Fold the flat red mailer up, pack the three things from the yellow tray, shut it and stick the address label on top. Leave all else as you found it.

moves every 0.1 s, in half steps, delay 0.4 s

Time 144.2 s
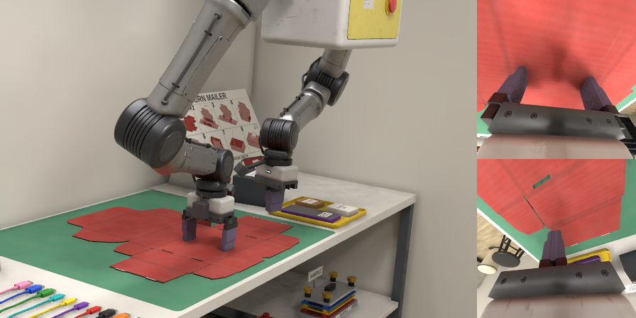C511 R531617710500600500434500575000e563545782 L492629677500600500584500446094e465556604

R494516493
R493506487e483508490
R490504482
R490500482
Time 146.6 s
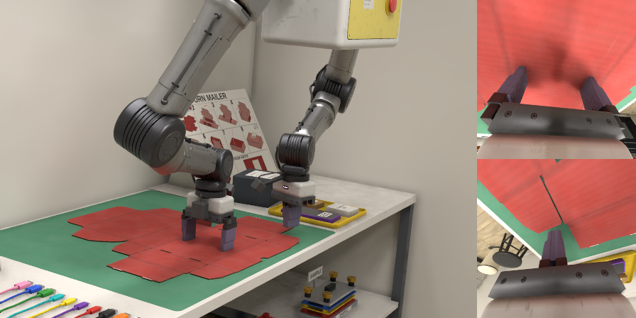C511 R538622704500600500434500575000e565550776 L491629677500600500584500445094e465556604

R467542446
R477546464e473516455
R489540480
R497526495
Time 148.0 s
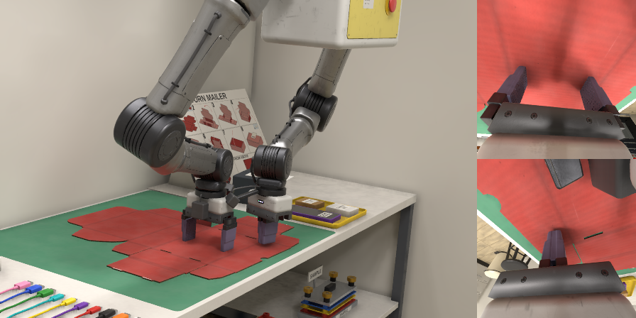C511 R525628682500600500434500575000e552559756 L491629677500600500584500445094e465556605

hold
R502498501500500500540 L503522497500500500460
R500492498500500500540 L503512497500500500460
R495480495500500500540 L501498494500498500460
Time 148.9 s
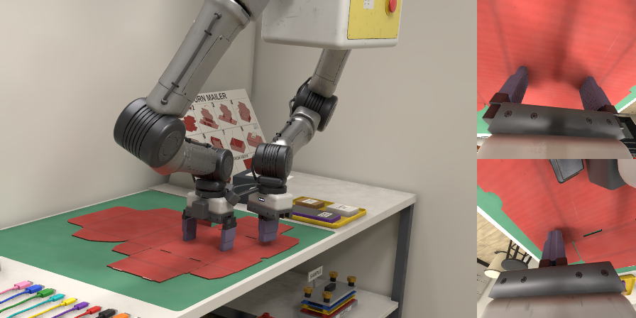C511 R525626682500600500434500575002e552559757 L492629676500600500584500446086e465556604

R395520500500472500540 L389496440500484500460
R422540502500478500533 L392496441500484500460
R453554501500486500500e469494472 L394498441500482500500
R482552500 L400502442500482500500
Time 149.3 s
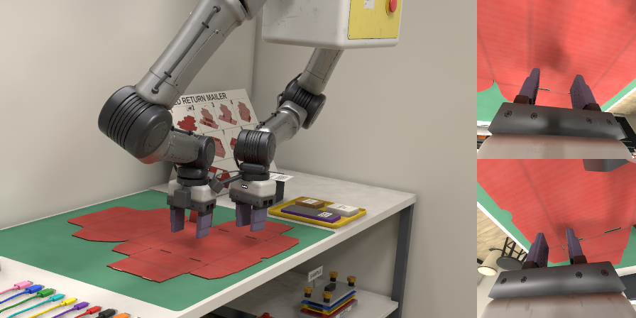C511 R512619680500600500426500568038e541557754 L479622669500600500588500452050e458549594

R494538501 L408508450500486500500
R502520500 L439522467500490500500
L469534481
L492528492
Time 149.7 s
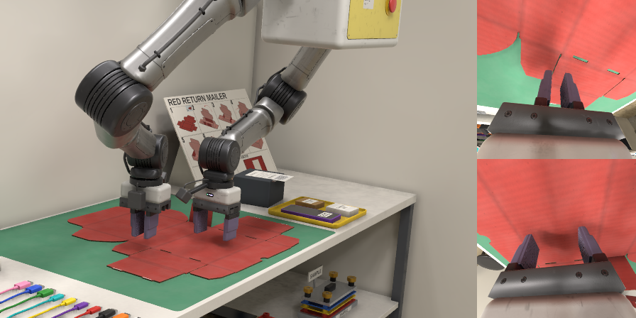C511 R494626680500600500416500555074e530554749 L455621656500600500593500463014e451537583

hold
hold
hold
hold
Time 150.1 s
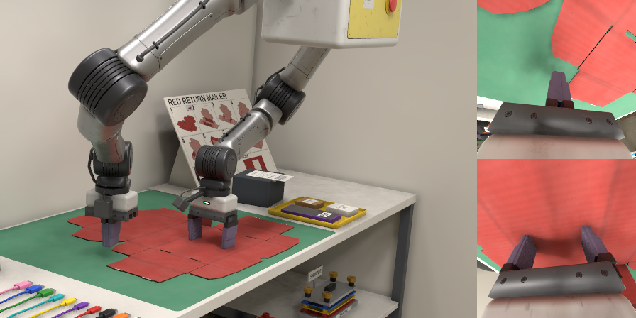C511 R494629680500600500416500554080e530554747 L441625648500600500596500471000e449534580

R502520500 L501504498
R502524500 L501510498
L502516500
L502518501
L503516503
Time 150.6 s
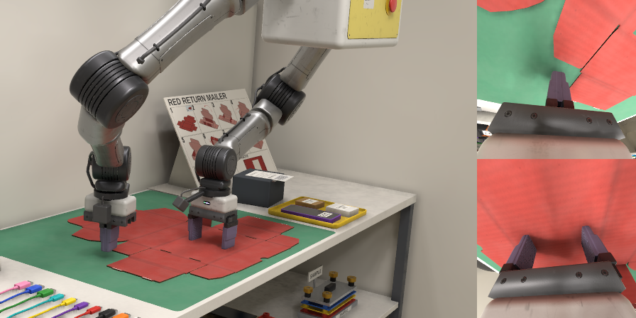C511 R494629680500600500416500554080e530554747 L441626648500600500596500470000e449534580

L505510505
L509506510
L512504516
L514500517
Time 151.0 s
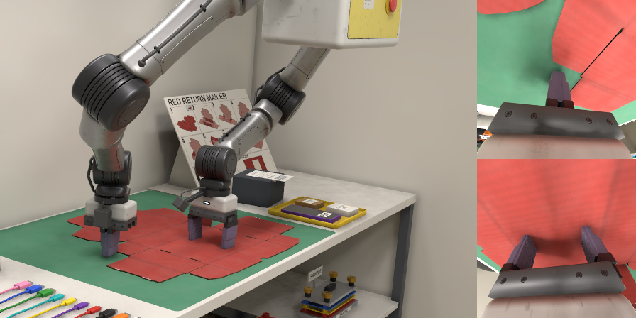C511 R494629680500600500416500554080e530554747 L442629649500600500596500470000e450536582

L508494506
L508486506
L508480508
L509478510
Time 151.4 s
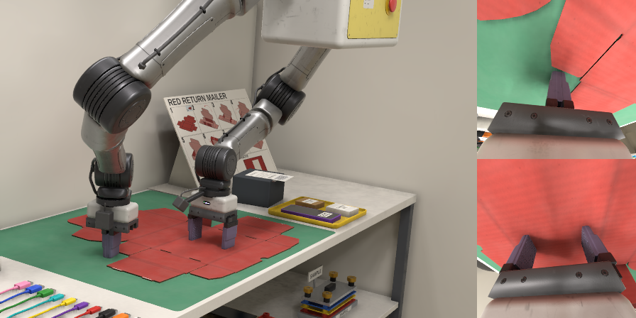C511 R494629680500600500416500554080e530554747 L443630650500600500596500471000e451537583

L508480508
L501496498
L492516485
L492526485
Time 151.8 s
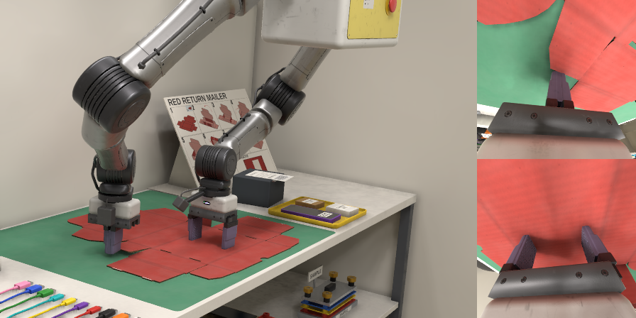C511 R494629680500600500416500554080e530554747 L443628651499600499596500471000e450537583

L496524493
L506512507
L511498514
L509490512
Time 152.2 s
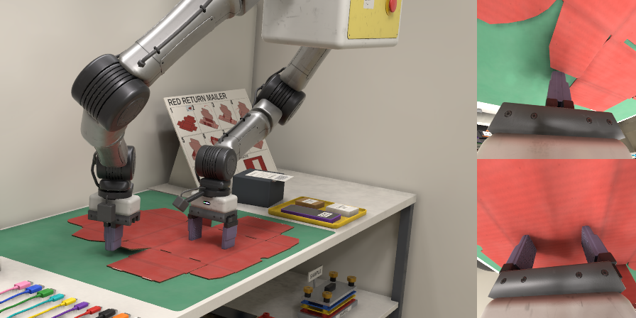C511 R494629680500600500416500554080e530554747 L442627650500600500596500470000e450536582

L509478510
L514462517
L521450528
L533450546
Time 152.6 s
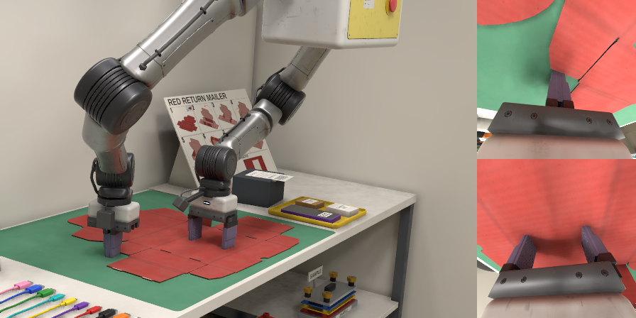C511 R494629680500600500416500554080e530554747 L443630650500600500596500471000e451538583

L543460562
L550480570
L550502572e503534557
L541522560e508536560
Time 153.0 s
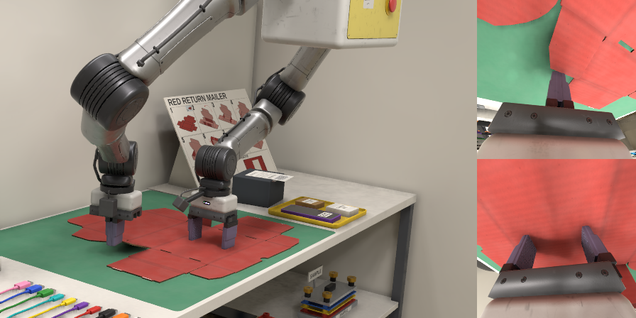C511 R494629680500600500416500554080e530554747 L444622652499600499596500471000e449536582

L535540551e518538557
L527546535
L515540519
L506526507
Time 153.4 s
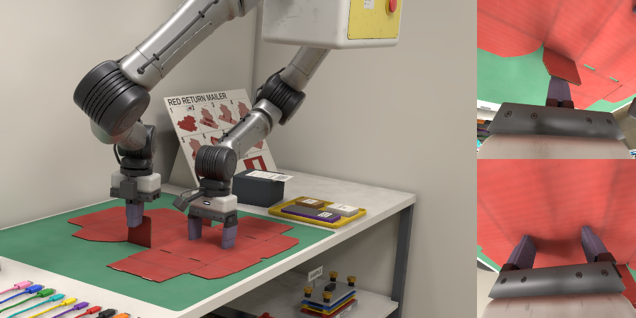C511 R493629680500600500416500554080e530555747 L453617666500600500595500470000e449540590

hold
L499482494
L497454488
L495430472
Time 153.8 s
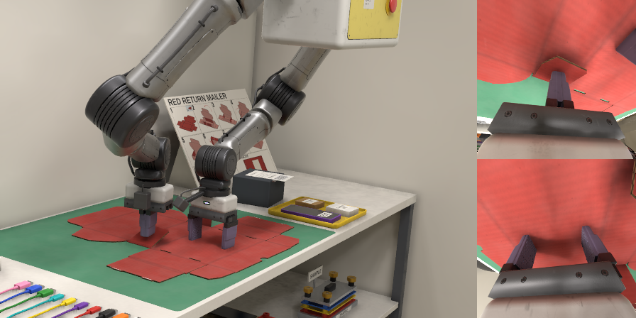C511 R493629680500600500416500554080e530555747 L458626674500600500596500470000e453546599

L501422452
L515446426
L534478408
L548504400
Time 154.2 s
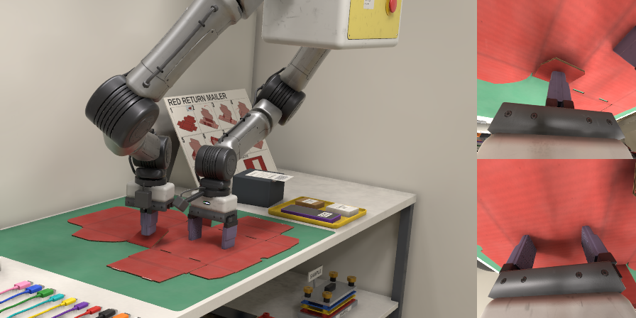C511 R493629680500600500416500554080e530555747 L458623674500600500596500470000e452545598

L550514400
L553520401
L553520401
L553520401
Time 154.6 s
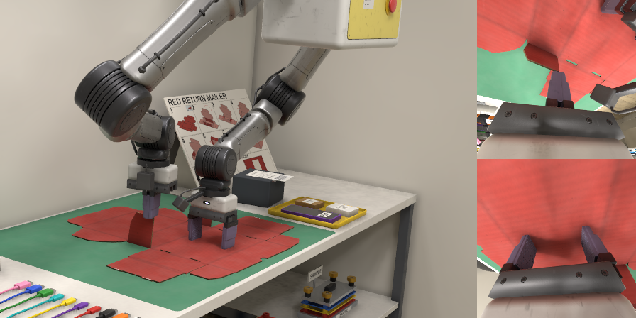C511 R493629680500600500416500554080e530555747 L462611660500600500596500470000e451538583

L549524404
L546540415e522482464
L536554434
L521556460
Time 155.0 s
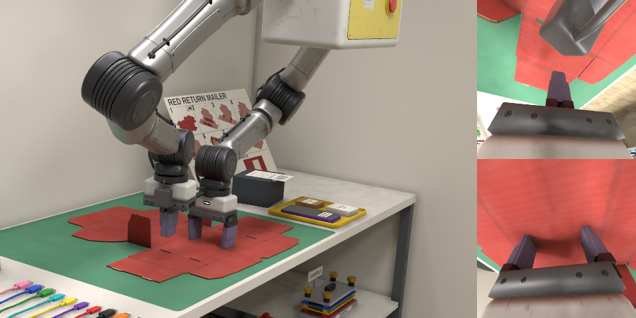C511 R493629680500600500416500554080e530555747 L473615640500600500596500470000e457532568

L511548485
L505532503
L506516507
L507506511
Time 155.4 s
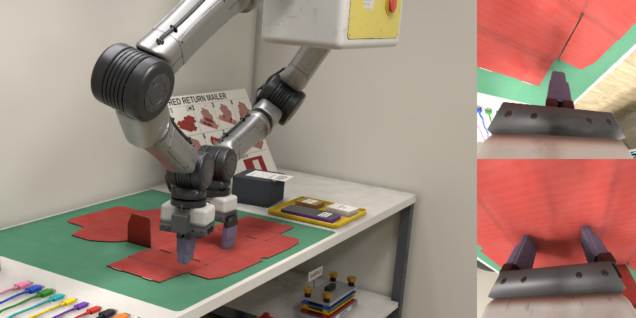C511 R493629680500600500416500554080e530554747 L483623622500600500596500470000e462529559

L510504516
L512500518
L509494510
L508486508
